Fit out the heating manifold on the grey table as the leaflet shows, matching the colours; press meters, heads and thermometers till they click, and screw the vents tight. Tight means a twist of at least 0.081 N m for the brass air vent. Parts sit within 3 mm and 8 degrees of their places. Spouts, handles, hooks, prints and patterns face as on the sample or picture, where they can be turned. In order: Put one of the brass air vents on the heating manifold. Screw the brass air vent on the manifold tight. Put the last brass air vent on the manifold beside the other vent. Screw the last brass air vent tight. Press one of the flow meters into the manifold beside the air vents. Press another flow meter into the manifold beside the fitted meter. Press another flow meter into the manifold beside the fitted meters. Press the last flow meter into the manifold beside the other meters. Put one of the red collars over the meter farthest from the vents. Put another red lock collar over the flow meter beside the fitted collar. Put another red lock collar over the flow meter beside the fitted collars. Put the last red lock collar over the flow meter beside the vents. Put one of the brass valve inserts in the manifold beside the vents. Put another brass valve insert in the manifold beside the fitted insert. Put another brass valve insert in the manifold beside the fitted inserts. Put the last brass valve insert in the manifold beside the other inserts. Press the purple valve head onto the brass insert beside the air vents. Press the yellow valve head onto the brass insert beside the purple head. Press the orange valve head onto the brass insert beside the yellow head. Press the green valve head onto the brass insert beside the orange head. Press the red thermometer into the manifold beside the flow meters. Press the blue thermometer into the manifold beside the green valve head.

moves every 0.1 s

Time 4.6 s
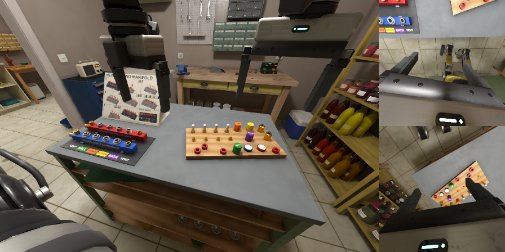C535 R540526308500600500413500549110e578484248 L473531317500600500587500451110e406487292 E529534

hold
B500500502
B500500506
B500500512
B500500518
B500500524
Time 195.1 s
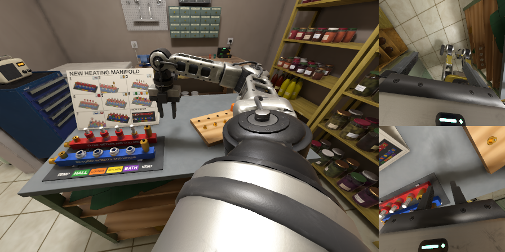C539 R477576361500600501599500489042e550533347 L408530201500600500548500588110e434485135 E438538

R554503512499499500500
R554504512
R554504511500498499500e538488473
R554504511e535490471
R554504512500499500500e532492470
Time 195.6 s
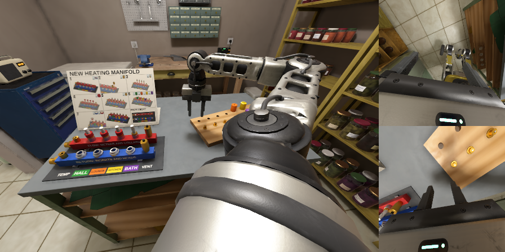C539 R510578367500600500600500491042e573526332 L408530202500600500548500588110e434485135 E438538

R554504512500499500500
R554503512
R554503512500499499500
R554503512
R554504512500498500500e514499478
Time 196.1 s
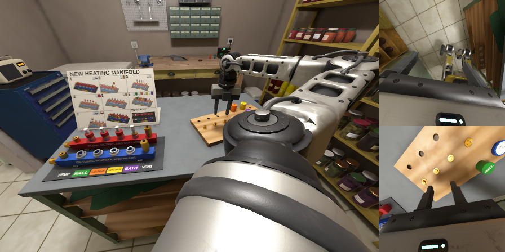C539 R539580373500600500600500493042e585522317 L408530202500600500548500588110e434485135 E438538

R554504512e511502482
R554504512e508502486
R554503512501499499500e506503490
R554503512501498499500
R554504511
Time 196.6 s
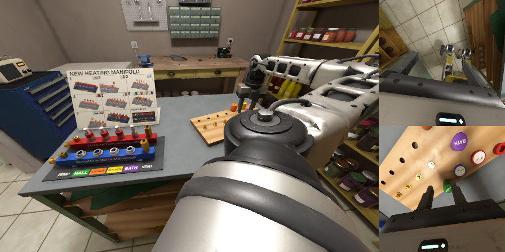C539 R569582379500600500600500496042e589523310 L408530202500600500548500588110e434485135 E438538

R554504511500499500500
R553504512
R551504512500498499500
R547504511
R543505509e492510516
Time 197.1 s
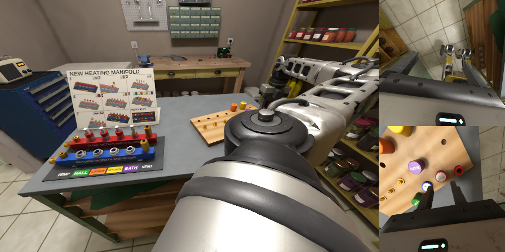C539 R595584385500600500600500498042e587525314 L408530201500600500548500588110e434485135 E438538

R537507508
R524508506500499500500
R511507504
R503504502
R501502501
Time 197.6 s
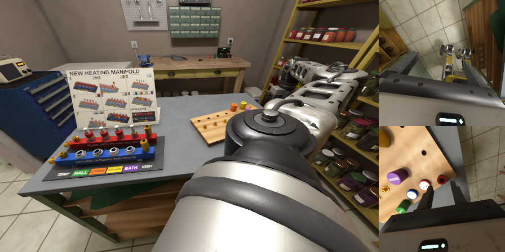C539 R609587387499600500600501499042e583529320 L408530201500600500548500588110e434485135 E438538

hold
hold
hold
hold
R499506501
R499513501
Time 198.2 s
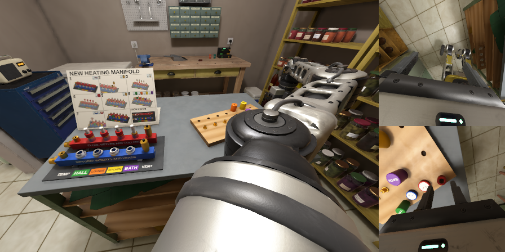C539 R609588388500600500600500499042e583529321 L408530202500600500548500588110e434485135 E438538

R499521501
R499525500
R499521500
R500514500
hold
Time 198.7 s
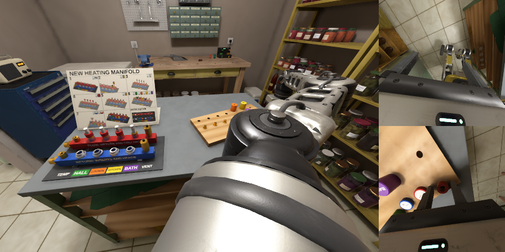C539 R609599388500600500600500499042e583534322 L408530201500600500548500588110e434485135 E438538

hold
R500500500
R500500500501500499478
hold
R501500500500500500500
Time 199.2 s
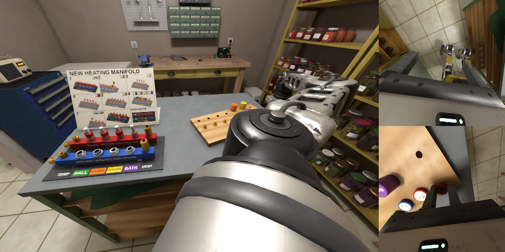C539 R609599388501600501600499499026e583534321 L408530202500600500548500588110e434485135 E438538

hold
R500496500
R499488500500500500492
R499477499
R498466499
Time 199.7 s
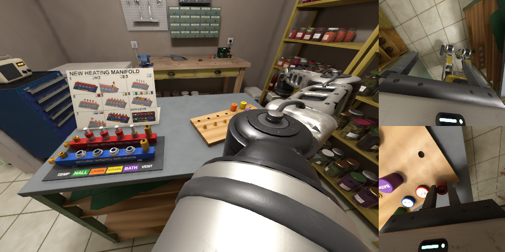C539 R609594388500600500600500499026e583531320 L408530201500600500548500588110e434485135 E438538

R490464498
R476471495e509488486
R464481492e511491481
R455490490
R450496488
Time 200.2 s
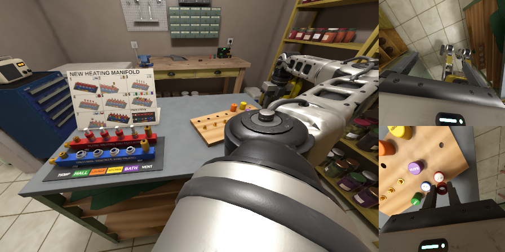C539 R594581385501600501600499499026e588524313 L408530202500600500548500588110e434485135 E438538

R447498488
R446498488
R446498488e500500500
R446498488
R446498488
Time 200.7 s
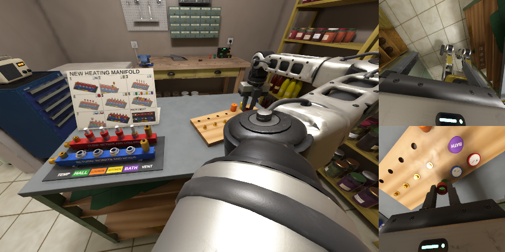C539 R565579378501600501600499499026e589522310 L408530201500600500548500588110e434485135 E438538

R446498488
R446498488
R447498488e490504518
R447498488
R447498488
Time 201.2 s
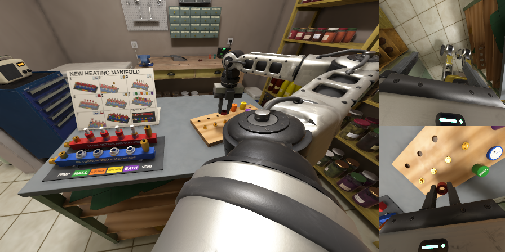C539 R539578373501600501600499499026e584522318 L408530202500600500548500588110e434485135 E438538

R447498487
R446497488
R446497488
R447498488
R447498488
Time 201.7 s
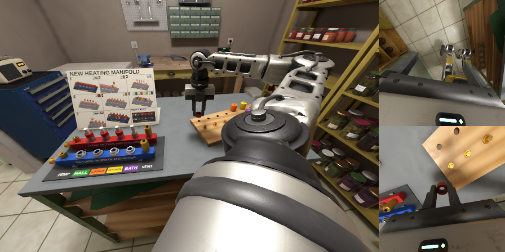C539 R509577366501600501600499499026e571525334 L408530202500600500548500588110e434485135 E438538

R447498488
R447498488
R447498488
R447497488
R446497488500500501500
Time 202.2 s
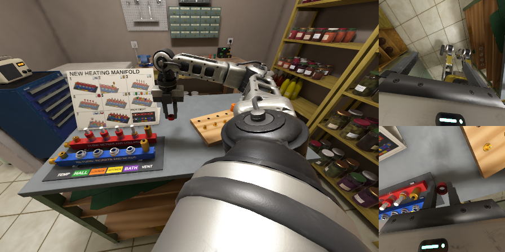C539 R477576359501600500600499499026e547534348 L408530201500600500548500588110e434485135 E438538

R446498488e449510512
R448498488e448505508
R451498489
R455499490
R460501491
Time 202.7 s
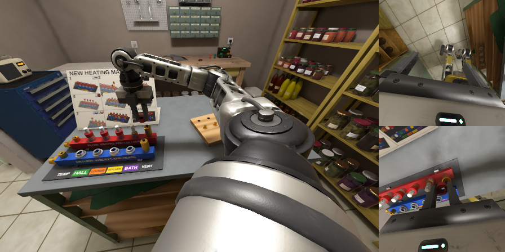C539 R450574354500600500600500498026e519538352 L408530201500600500548500588110e434485135 E438538

R469504493
R482507496
R492506498
hold
hold
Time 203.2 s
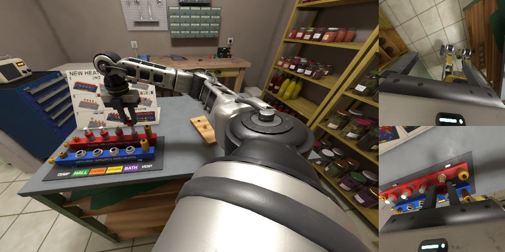C539 R440576351500600500600500499026e510539351 L408530202500600500548500588110e434485135 E438538

hold
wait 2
R500502500
R500504501
R500507501
R500509500
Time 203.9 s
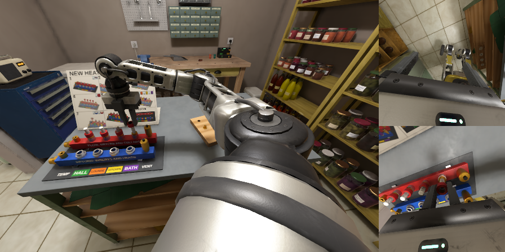C539 R440579352500600500600500498026e510540351 L408530202500600500548500588110e434485135 E438538

R500510500
R500513500
R500518500
R500520500
R500512499
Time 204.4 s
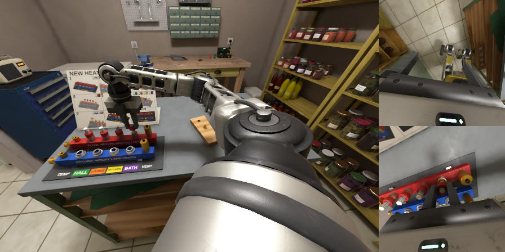C539 R440583352500600501600500498026e511542351 L408530202500600500548500588110e434485135 E438538

hold
hold
R500509499
R500513499
R500516499
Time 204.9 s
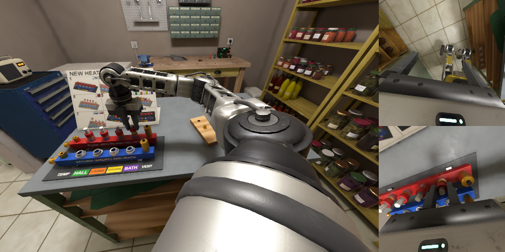C539 R440585352500600501600500498026e511542351 L408530202500600500548500588110e434485135 E438538

R500517499
R500515499
R500513499
hold
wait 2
R500505499
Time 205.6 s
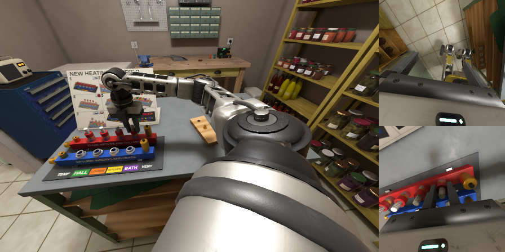C539 R440588352500600501600500498026e512543351 L408530202500600500548500588110e434485135 E438538

R500501500499499499513
R500500500
R500497499
R500490499
R500482500
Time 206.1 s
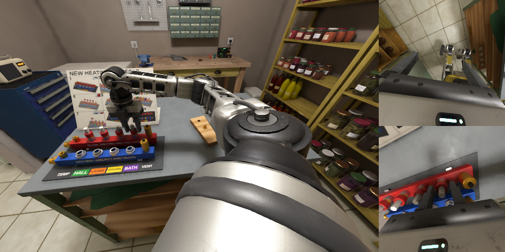C539 R441586352501600500600499499039e511543351 L408530201500600500548500588110e434485135 E438538

R500473501
R504469501500500500488
R517475505
R532485511
R544495515
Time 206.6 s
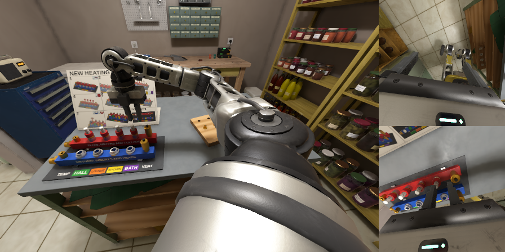C539 R448573354500600500600500499027e517538352 L408530202500600500548500588110e434485135 E438538

R549502517
R551505517
R552506517
R553506517
R552505518
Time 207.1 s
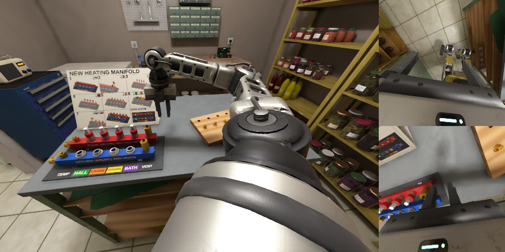C539 R476576363500600500600500499027e545535349 L408530201500600500548500588110e434485135 E438538

R552505518
R552506517
R552506517
R552506517
R552505518
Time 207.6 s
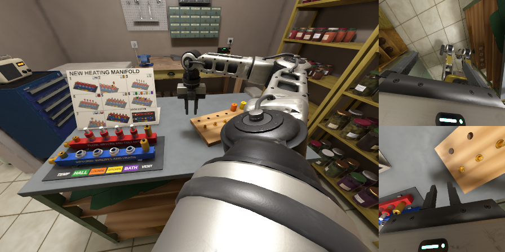C539 R504579372500600500600500499027e567526337 L408530201500600500548500588110e434485135 E438538

R552506518e525490478
R552506518e522494479
R552505517e519494480
R552505517e515495483
R551506518e511497487
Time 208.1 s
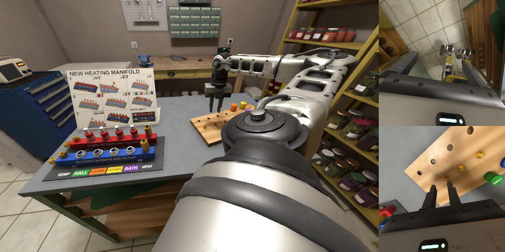C539 R530582380500600500600500499027e578522326 L408530202500600500548500588110e434485135 E438538

R550506517e509499489
R547506516
R542506514
R535508512
R524509508
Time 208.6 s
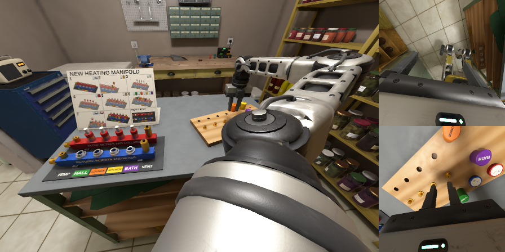C539 R556585389500600499600500499027e581522322 L408530201500600500548500588110e434485135 E438538

R512508504
R504505501
hold
R500500500
hold
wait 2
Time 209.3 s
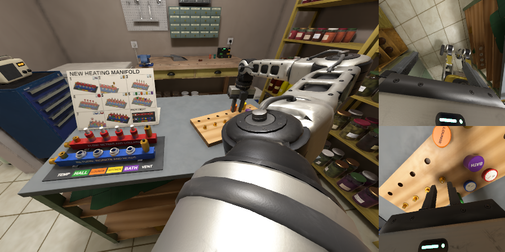C539 R561588390500600500600500499027e581522322 L408530202500600500548500588110e434485135 E438538

R500506500
R500513499
R500520500
R500524500e499507502
R500520500
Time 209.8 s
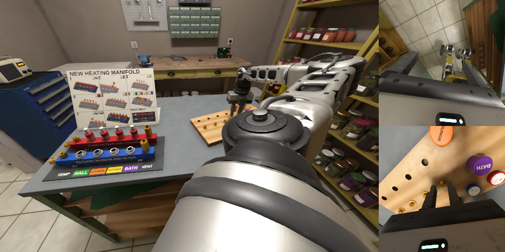C539 R561596390500600500600500499027e581524323 L408530201500600500548500588110e434485135 E438538

R500513500
R500506500
R500502500
hold
R501500500500501500482
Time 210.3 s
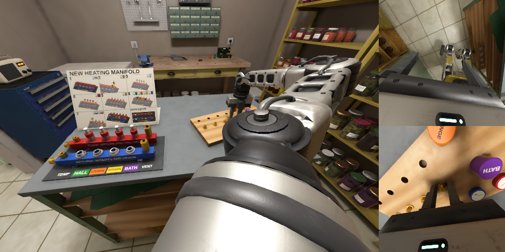C539 R561599390500600500600500499027e580525324 L408530202500600500548500588110e434485135 E438538

hold
R500500500500500500500
hold
R500499500
R500491500500500500496
R500482500
